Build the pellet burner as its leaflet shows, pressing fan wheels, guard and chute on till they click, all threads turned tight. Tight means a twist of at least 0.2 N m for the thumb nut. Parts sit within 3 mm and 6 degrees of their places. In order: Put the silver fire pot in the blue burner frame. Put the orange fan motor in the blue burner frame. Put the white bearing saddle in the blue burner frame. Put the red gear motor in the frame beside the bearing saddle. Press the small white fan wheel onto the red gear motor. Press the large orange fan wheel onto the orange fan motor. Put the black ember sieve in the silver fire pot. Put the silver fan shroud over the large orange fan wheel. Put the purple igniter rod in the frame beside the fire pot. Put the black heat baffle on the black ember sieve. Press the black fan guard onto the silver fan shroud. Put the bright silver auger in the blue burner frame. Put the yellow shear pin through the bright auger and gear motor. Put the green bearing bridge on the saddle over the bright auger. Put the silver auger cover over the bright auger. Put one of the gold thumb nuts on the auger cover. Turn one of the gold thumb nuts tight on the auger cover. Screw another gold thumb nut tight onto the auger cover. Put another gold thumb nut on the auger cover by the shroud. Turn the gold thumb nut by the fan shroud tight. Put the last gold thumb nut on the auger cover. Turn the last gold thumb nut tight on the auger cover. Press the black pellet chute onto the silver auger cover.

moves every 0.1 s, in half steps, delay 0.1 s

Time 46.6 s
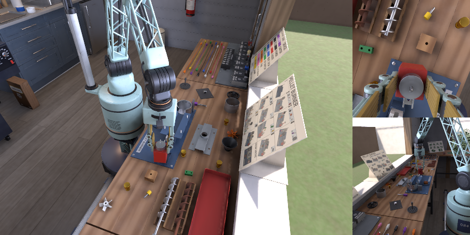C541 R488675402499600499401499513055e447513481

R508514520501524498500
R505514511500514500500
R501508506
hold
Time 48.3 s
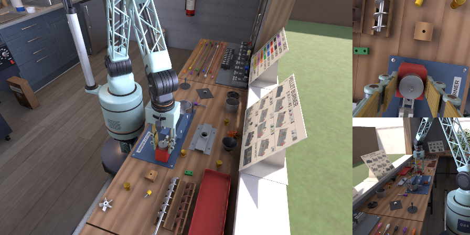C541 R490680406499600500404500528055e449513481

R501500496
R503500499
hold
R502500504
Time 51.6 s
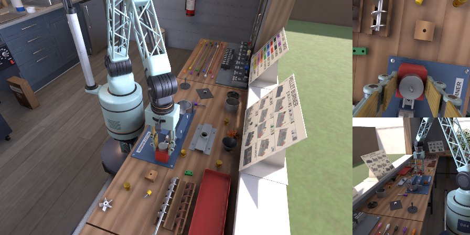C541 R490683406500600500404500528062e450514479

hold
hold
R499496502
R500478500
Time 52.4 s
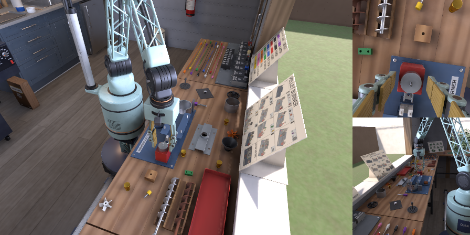C541 R490674405501600500404501528068e447512483

R470474465502492501500
R450496442502488501500
R432510422500484500500
R422524409500482500500
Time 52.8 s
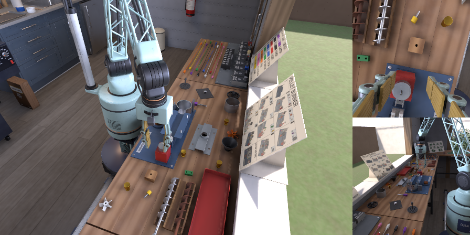C541 R482669397500600500402500521068e443511482

R417532405499480502500
R415540401498480503500
R412540402496480502500
R414538403496480502500
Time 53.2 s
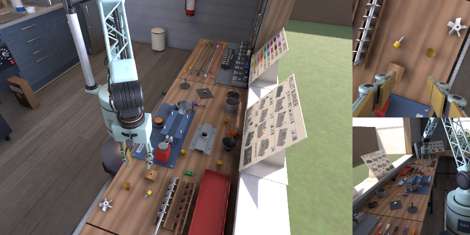C541 R464676377501600502400501507068e437518467

R415536404496480502500
R420536407495482504500
R426534416493484503500
R440532428494486501500
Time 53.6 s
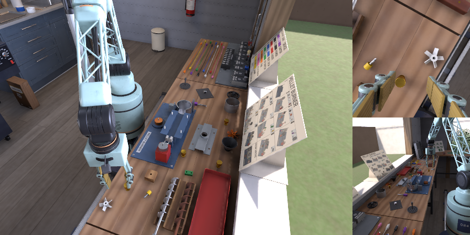C541 R447683358501600502400501493068e430527452

R452530443496488502500
R466526460495492504500
R480522477495496504500
R489512488
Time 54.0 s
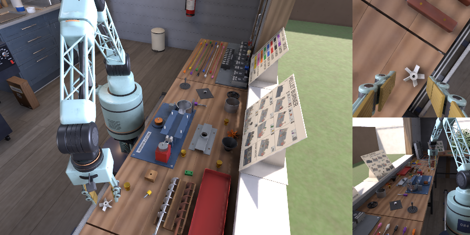C541 R437689348501600502401501485068e425535442

hold
R500500500497500501500
hold
hold
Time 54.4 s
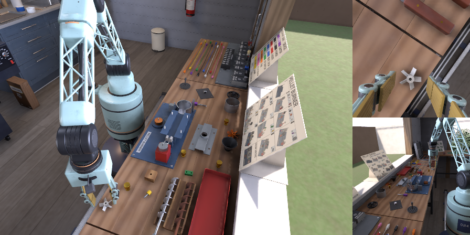C541 R436690346500600500401500485068e425535441

hold
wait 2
R502500501
hold
hold
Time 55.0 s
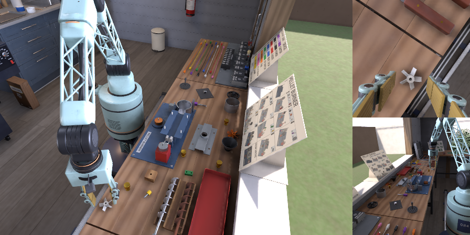C541 R437690347500600500401500485068e425535441

hold
R500516500500500500497
R499530502
R498536499
R500526500500498500500
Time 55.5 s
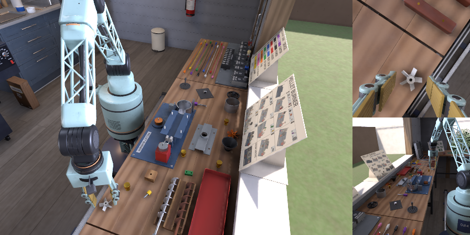C541 R437693347500600500401500485064e425536440

R500514500
hold
hold
hold
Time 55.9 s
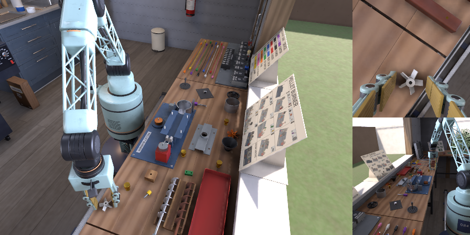C541 R437697347500600500401500484065e425538438

R500500500500500500460
R500500500500500500460
R500500500500500500460
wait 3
R500500500500500500460
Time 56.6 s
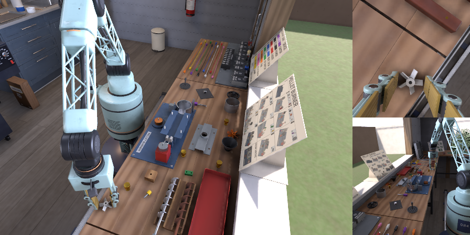C541 R437697347500600500401500484050e425538438

R500500500500500500490
R500498500500500500490
R505482503500498500490
R511464512500494500500
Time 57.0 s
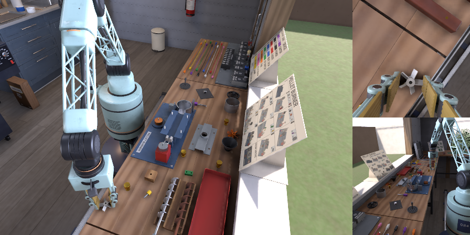C541 R437696347500600500401500484048e425538438

R526448530500486500500
R541444550500476500500
R559446569502464501500
R572450583502456501500
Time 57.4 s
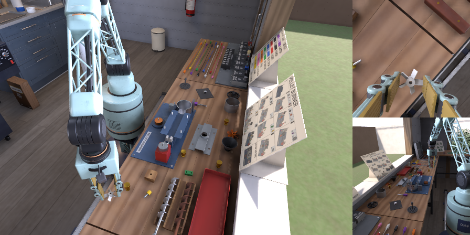C541 R443686354500600499404500471048e427531446

R581456591504452501500
R583456595504450501500
R585458596506450499500
R584458598506450499500
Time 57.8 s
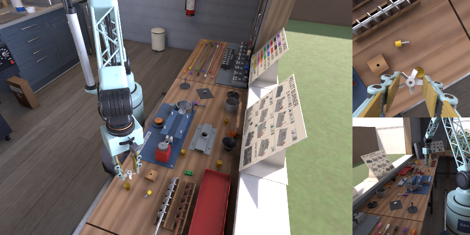C541 R460676373499600498420498440048e434520463

R583458595506450499500
R581460591506452499500
R574466584506456499500
R565474575504460498500
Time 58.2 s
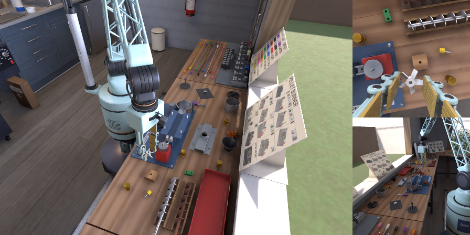C541 R477667392499600498446498416048e440512478

R555488561505466496500
R543498551505474496500
R530512535504482498500
R517516521504490498500
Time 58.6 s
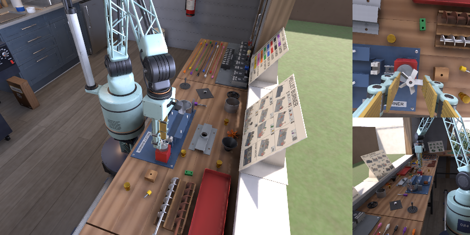C541 R488665404499600499466498406048e444509488

R509516508503496499500
R503506502503498499500
hold
hold
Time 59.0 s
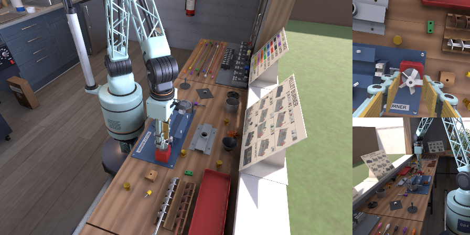C541 R490667406500600500470500405048e445509487

R498504499
R498506499
R500510500
R500512500
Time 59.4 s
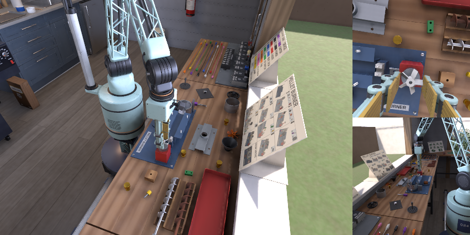C541 R490668406500600500470500405048e445510487

R500514500
R500514500
R500514500
R500512500
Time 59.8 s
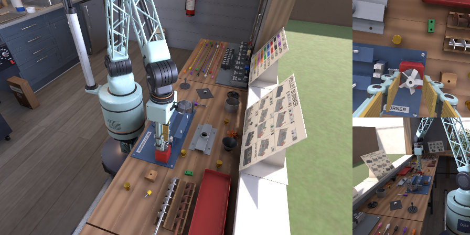C541 R490671406500600500470500405048e446511485

R500506500498500499500
hold
hold
R500510500
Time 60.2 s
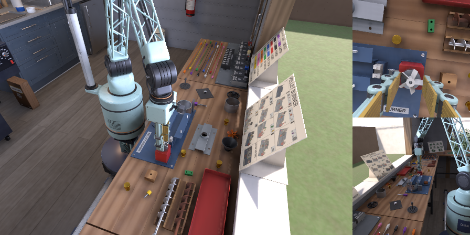C541 R490672406500600500470500405048e446511485

R500514500
R500518500
R500522500
hold
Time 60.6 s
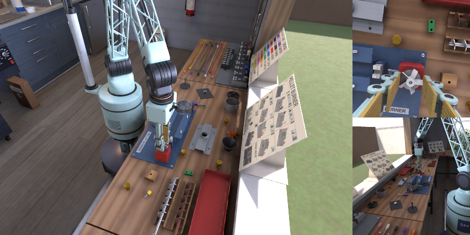C541 R490672406500600500470500405048e446511485

hold
R498516499
R498510499
R500504500
R500498500
hold
hold
R498500499
R498502499
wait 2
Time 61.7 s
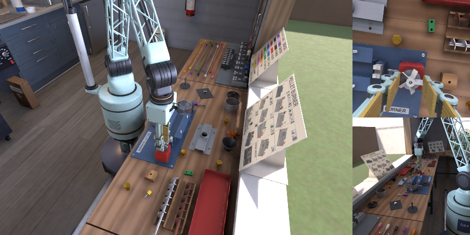C541 R490672406500600500470500405048e446511485

R500504500499500502529
hold
hold
hold
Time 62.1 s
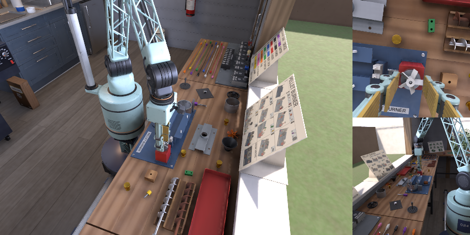C541 R490673406500600500469500405059e447511485

hold
hold
R502490501
R506474502
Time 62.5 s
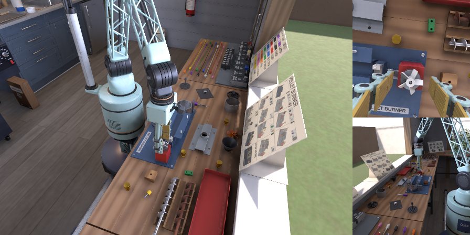C541 R490672406500600500470500405077e447511485

R517464507
R529466515
R553480526
R576492537
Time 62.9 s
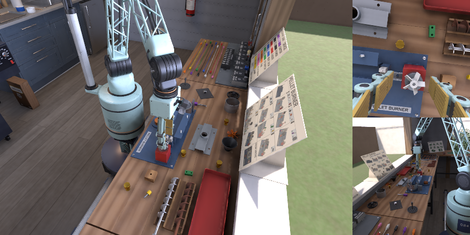C541 R494666408500600499469499405077e446509489

R596506543
R605514549501500498500
R609522552
R611524553
